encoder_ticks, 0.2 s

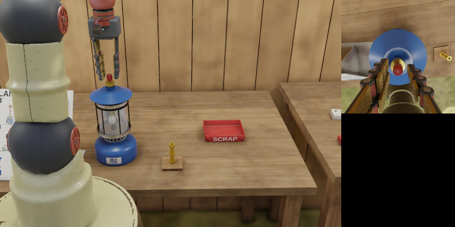R joints 2 12 20 93 0 55 1, 596 -17 322, 0 0 -100, -4 -100 0, 33. Torso joints 247. Base. Camera -600 -268 825, 88 4 -48, 4 -100 -1
2069,2181,2275,3111,2048,2670,2054,33,247,0,0,2048

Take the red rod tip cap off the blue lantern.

2069,2182,2277,3113,2048,2664,2054,33,247,0,0,2048
